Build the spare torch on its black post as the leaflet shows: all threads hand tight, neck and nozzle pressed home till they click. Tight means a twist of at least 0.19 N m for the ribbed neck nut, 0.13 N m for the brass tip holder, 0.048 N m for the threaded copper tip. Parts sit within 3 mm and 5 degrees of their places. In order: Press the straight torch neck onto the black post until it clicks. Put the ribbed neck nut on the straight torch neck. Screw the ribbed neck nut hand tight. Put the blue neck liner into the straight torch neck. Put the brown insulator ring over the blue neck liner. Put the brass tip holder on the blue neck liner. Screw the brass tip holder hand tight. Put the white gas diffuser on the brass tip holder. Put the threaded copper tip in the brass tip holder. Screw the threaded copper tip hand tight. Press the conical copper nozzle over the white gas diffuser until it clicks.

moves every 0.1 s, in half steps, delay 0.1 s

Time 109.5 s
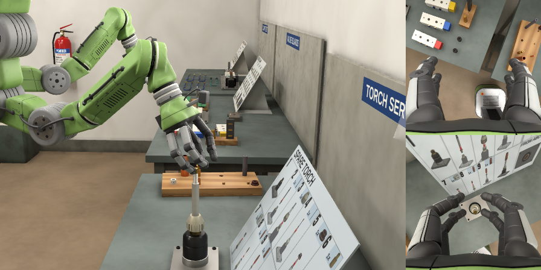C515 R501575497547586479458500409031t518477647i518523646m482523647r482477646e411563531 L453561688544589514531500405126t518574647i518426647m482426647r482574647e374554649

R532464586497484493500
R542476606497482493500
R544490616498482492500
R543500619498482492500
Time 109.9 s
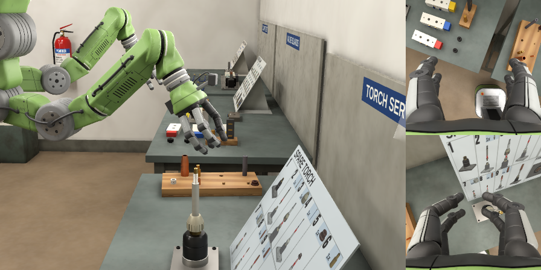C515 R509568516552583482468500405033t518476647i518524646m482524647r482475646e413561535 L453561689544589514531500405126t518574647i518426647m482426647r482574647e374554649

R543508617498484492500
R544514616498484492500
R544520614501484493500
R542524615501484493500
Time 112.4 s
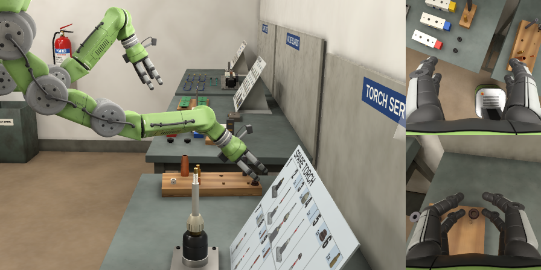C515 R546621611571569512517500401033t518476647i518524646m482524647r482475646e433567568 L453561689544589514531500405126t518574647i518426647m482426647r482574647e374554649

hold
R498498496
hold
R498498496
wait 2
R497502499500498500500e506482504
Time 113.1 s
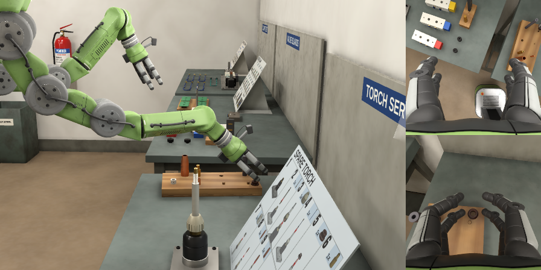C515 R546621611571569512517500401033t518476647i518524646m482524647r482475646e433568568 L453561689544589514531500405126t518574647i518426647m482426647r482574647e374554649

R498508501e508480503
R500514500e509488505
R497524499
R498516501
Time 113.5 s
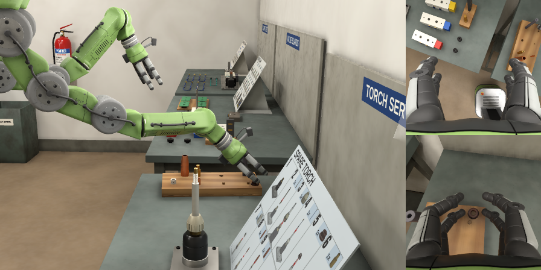C515 R546624611571569513518500402033t518476647i518524646m482524647r482475646e434565568 L453561689544589514531500405126t518574647i518426647m482426647r482574647e374553649

R497510499
hold
hold
hold
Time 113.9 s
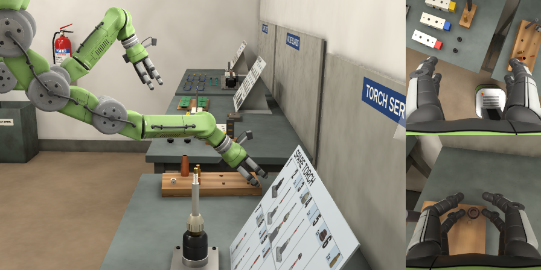C515 R546626611571569513518500402033t518476647i518524646m482524647r482475646e434566569 L453561689544589514531500405126t518574647i518426647m482426647r482574647e374553649

Rm500490500r500508500
Rm500489499r500511500
Rm500488499r500511500
Rm500488498r500512499
Rm500488498r500513498
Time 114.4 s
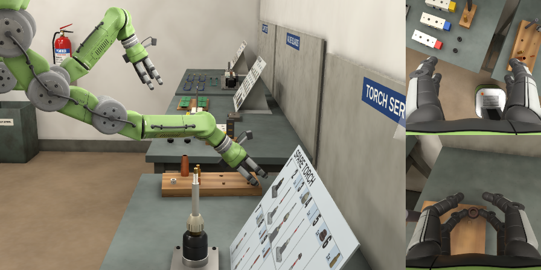C515 R546626611571569513518500402033t518476647i518524646m482516647r482482647e434566569 L453561689544589514531500405126t518574647i518426647m482426647r482574647e374553649

Rm500487497r500513497
Rm500487496r500513496
hold
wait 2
R499488498
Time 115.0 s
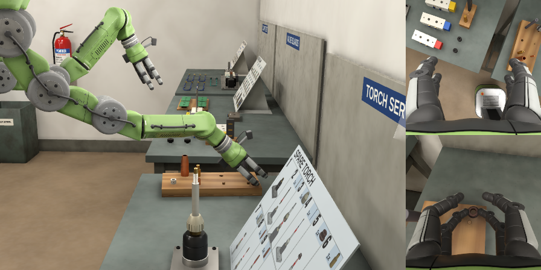C515 R546625611571569513518500402033t518476647i518524646m482515648r482484648e434566569 L453561689544589514531500405126t518574647i518426647m482426647r482574647e374553649

R498472496
R496444491500504500500
R490424478500508500500
R482408458500512500500
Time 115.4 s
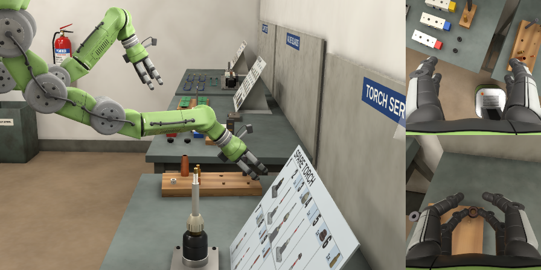C515 R546618610571569511516500401033t518476647i518524646m482515648r482484648e433566568 L453561689544589514531500405126t518574647i518426647m482426647r482574647e374553649

R474404437500514500500
R467410421500514500500
R463420409500514500500
R460430402498516501500
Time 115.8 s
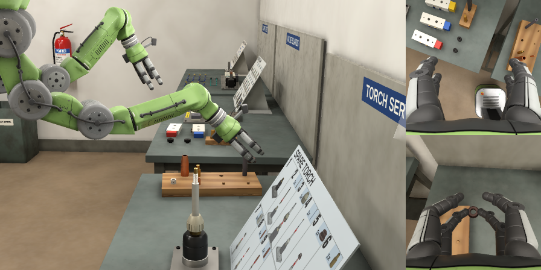C515 R540600597572569506507500400033t518476647i518524646m482515648r482484648e426568562 L453561689544589514531500405126t518574647i518426647m482426647r482574647e374553649

R461436399498516501500
R458442398498516501500
R456446395500516500500
R455450391500516500500
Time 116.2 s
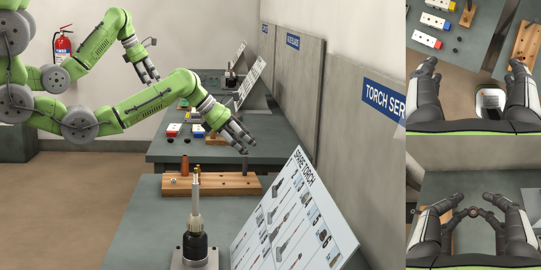C515 R532588577572569498497500400033t518476647i518524646m482515648r482484648e419569555 L453561689544589514531500405126t518574647i518426647m482426647r482574647e374553649

R456454388498516501500
R455458386498516501500
R456462388499516503500
R453464387499516503500
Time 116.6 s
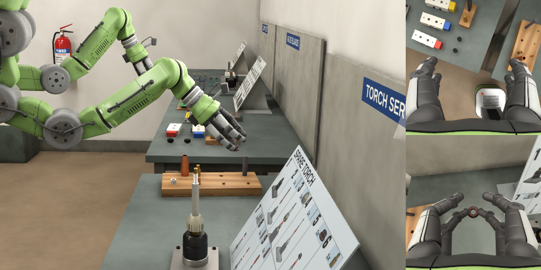C515 R523579554572569491487500401033t518476647i518524646m482515648r482484648e411570548 L453561689544589514531500405126t518574647i518426647m482426647r482574647e374553649

R453466387498516501500
R452470386500516500500
R452472386500518500500
R453476383498518501500
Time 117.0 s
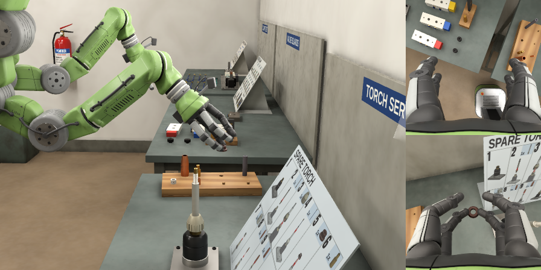C515 R514572531570569484477501403033t518476647i518524646m482515648r482484648e405570542 L453561689544589514531500405126t518574647i518426647m482426647r482574647e374553649

R454480385498518501500
R455486391498518501500
R457490401498518501500
R465498417498516501500
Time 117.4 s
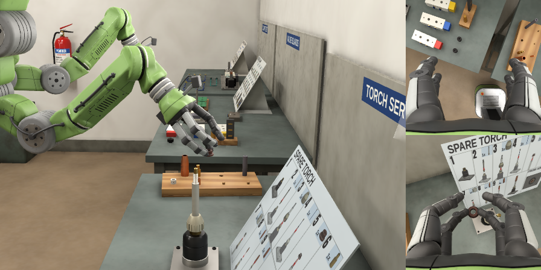C515 R505569508568569475465500406033t518476647i518524646m482515648r482484648e401570538 L453561689544589514531500405126t518574647i518426647m482426647r482574647e374553649

R473504438500514500500
R481510460500512500500
R490512478
R496506491498504501500
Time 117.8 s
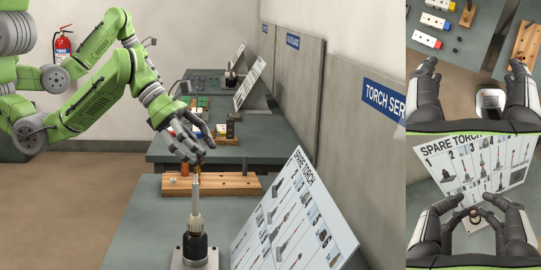C515 R500570497565569470457501410033t518476647i518524646m482515648r482484648e399570536 L453561688544589514531500405126t518574647i518426647m482426647r482574647e374553649

hold
R498498501
hold
hold
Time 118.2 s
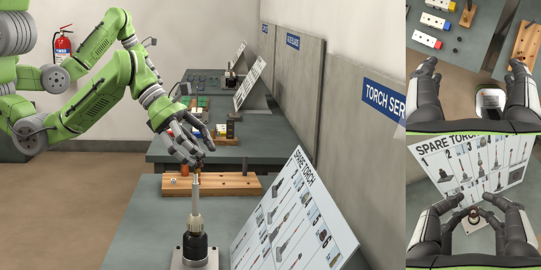C515 R500571496565569468456500410033t518476647i518524646m482515648r482484648e399571536 L453561689544589514531500405126t518574647i518426647m482426647r482574647e374553649

hold
R496498502
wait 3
R496500500
R494504501
R494506501
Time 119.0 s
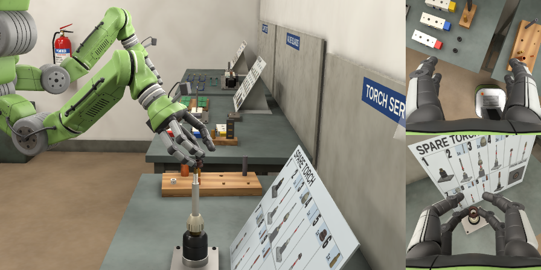C515 R500571497565569468456500410033t518476647i518524646m482515648r482484648e398571536 L453561689544589514531500405126t518574647i518426647m482426647r482574647e374553649

R496508500
R496508502
R498510501
R498510501
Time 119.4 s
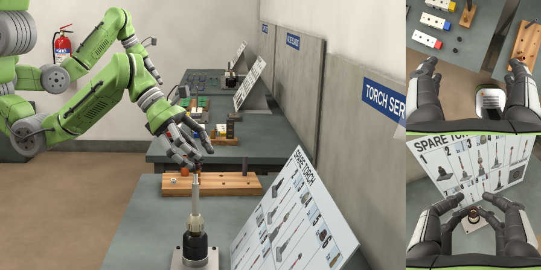C515 R499573497565569468456500410033t518476647i518524646m482515648r482484648e397572536 L453561689544589514531500405126t518574647i518426647m482426647r482574647e374553649

R497512499
R497510499
R497510499
R497510499
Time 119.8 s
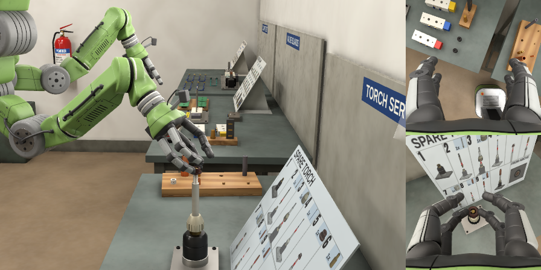C515 R499575497565569468456500410033t518476647i518524646m482515648r482484648e396572536 L453561689544589514531500405126t518574647i518426647m482426647r482574647e374553649

R498510501
R498510501
R498510501
R497510499
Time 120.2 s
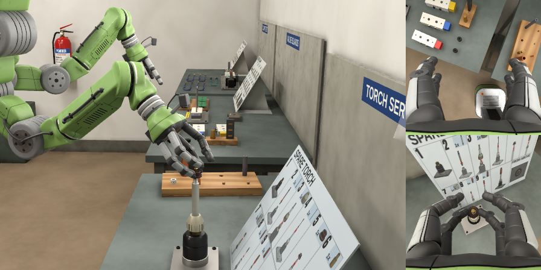C515 R499577497565569468456500410033t518476647i518524646m482515648r482484648e396573537 L453561689544589514531500405126t518574647i518426647m482426647r482574647e374553649

R497510499
R497510499
R498508501
R498506501
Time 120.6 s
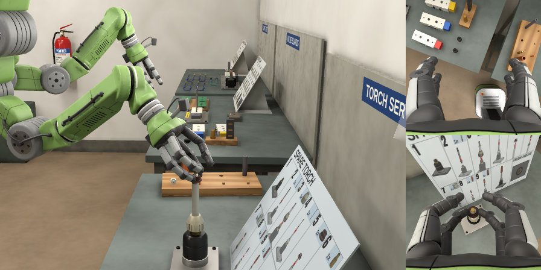C515 R499580497565569468456500410033t518476647i518524646m482515648r482484648e395574537 L453561689544589514531500405126t518574647i518426647m482426647r482574647e374553649

R498506501
hold
hold
Rm500509500r500492500
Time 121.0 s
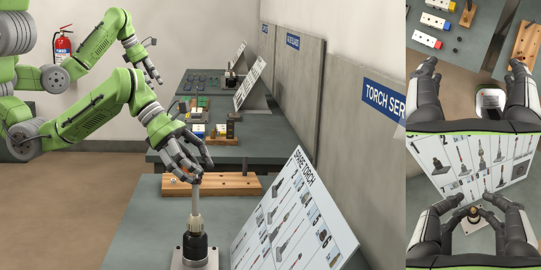C515 R499581497565569468456500410033t518476647i518524646m482515648r482484648e394575537 L453561689544589514531500405126t518574647i518426647m482426647r482574647e374553649

Rm500510500r500489500
Rm500509499r500490499
Rm500509500r500491500
R497498499m500503499r500499499
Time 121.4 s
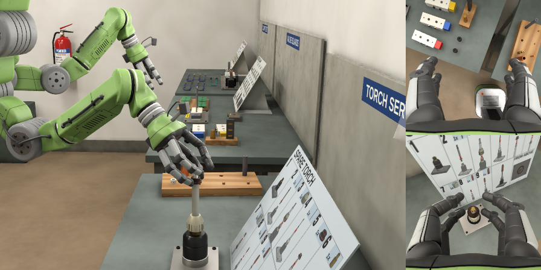C515 R499581497565570468456500410033t518476647i518524646m482524647r482475648e394575537 L453561689544589514531500405126t518574647i518426647m482426647r482574647e374553649

Rm500500499r500501499
Rr500503499
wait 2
R497486499t500502499i500498500m500498500r500503499
R498472501t500506498i500492498m500492498r500508498
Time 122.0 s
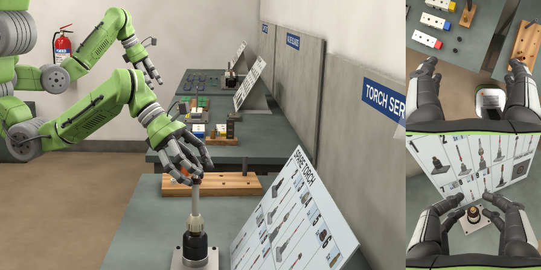C515 R499581497565569468456500410033t518476647i518524646m482525646r482475647e394575537 L453561689544589514531500405126t518574647i518426647m482426647r482574647e374553649

R497460508t500502500i500499500m500499500r500502500
R497458521501496502500t500505499i500494498m500494498r500507498
R498462552504494503500t500498501i500503501m500502501r500498501
R501472581502492504500
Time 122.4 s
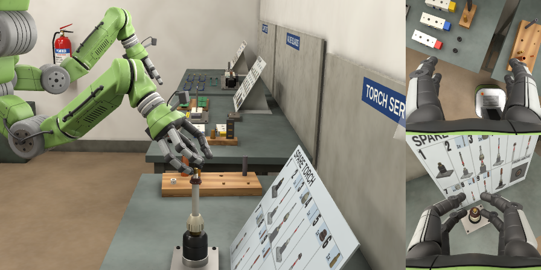C515 R499575499565570469457500410025t518479646i518520646m482521646r482480646e396572537 L453561688544589514531500405126t518574647i518426647m482426647r482574647e374553649

R500484606502492504500
R499492618502492504500
R500500624502492504500r500499500
R501506623502492504500
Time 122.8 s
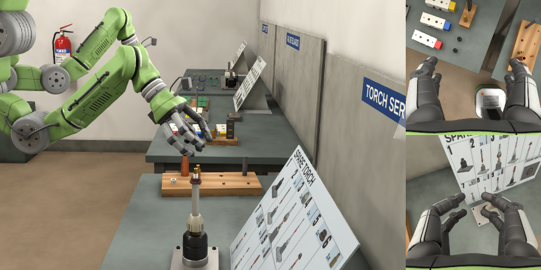C515 R499571518564572473462500408028t518478647i518522646m482522646r482478647e396571540 L453561689544589514531500405126t518574647i518426647m482426647r482574647e374553649

R501512623504492505500
R500512622504492505500
R500516622502492504500
R499520623502492504500
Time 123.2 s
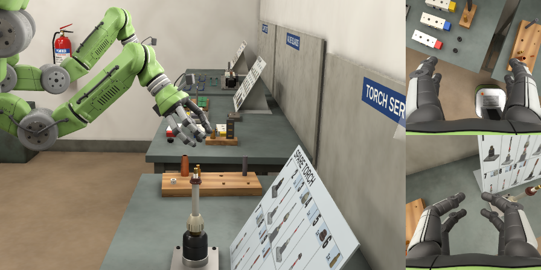C515 R500573544564574477467500406029t518478647i518522646m482522646r482478647e397570545 L453561689544589514531500405126t518574647i518426647m482426647r482574647e374553649

R499522623502492504500
R500524622504492503500
R500528620504492503500
R499532618502492504500
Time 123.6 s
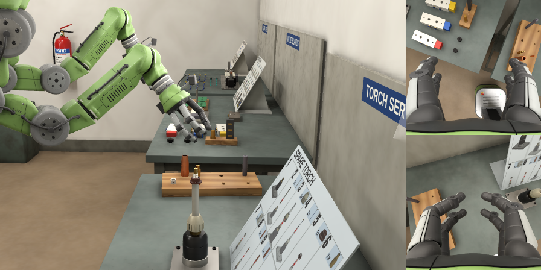C515 R500578569563575481471500404029t518478647i518522646m482522646r482478647e401569551 L453561689544589514531500405126t518574647i518426647m482426647r482574647e374553649

R501534617502492504500
R501538617504492503500
R500542615504490503500
R501548613502490504500
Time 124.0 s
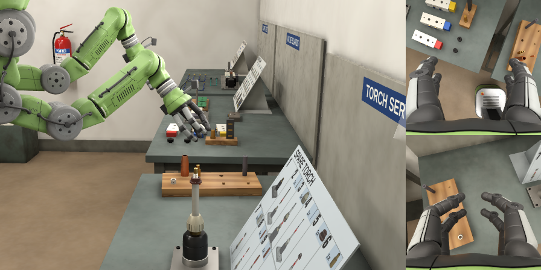C515 R500585594562577484475499403029t518478647i518522646m482522646r482478647e406568561 L453561689544589514531500405126t518574647i518426647m482426647r482574647e374553649

R501556608502492504500
R500562602504492503500
R500568589504492503500
R501574572504492503500
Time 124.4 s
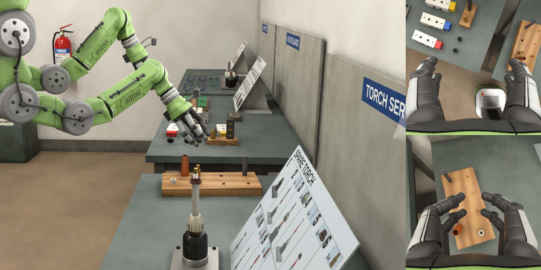C515 R500596617560579487481499402029t518478647i518522646m482522646r482478647e410568571 L453561689544589514531500405126t518574647i518426647m482426647r482574647e374553649

R502570550504492503500
R500562529
R499544512503496501500
R500530500
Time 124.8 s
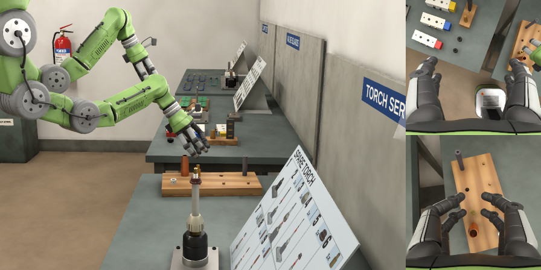C515 R500610629559580490485499401029t518478647i518522646m482522646r482478647e412568577 L453561689544589514531500405126t518574647i518426647m482426647r482574647e374553649

R501512497
hold
hold
hold
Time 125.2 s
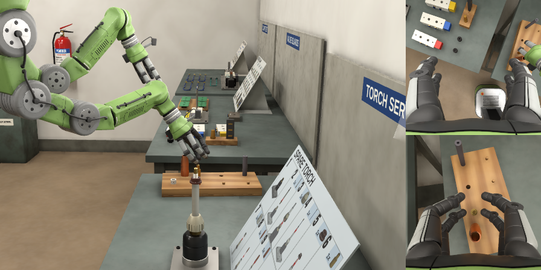C515 R500614630559580491486500401029t518478647i518522646m482522646r482478647e412570577 L453561689544589514531500405126t518574647i518426647m482426647r482574647e374553649

hold
hold
R500498496
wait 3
R497504499
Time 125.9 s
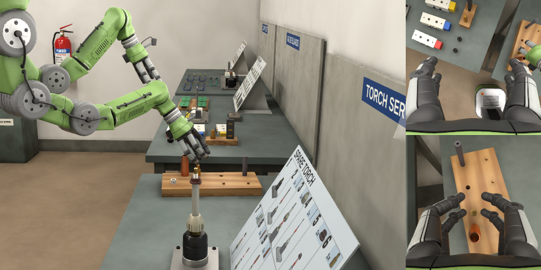C515 R501614629559580491486500401029t518478647i518522646m482522646r482478647e412570577 L453561689544589514531500405126t518574647i518426647m482426647r482574647e374553649

R497512499
R497526499
R499536498
R498538496
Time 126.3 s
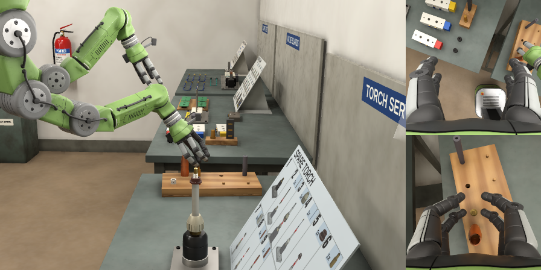C515 R500618629559580491486500401029t518478647i518522646m482522646r482478647e412570577 L453561689544589514531500405126t518574647i518426647m482426647r482574647e374553649

R499532498
R496524497
R497514499
R499506498
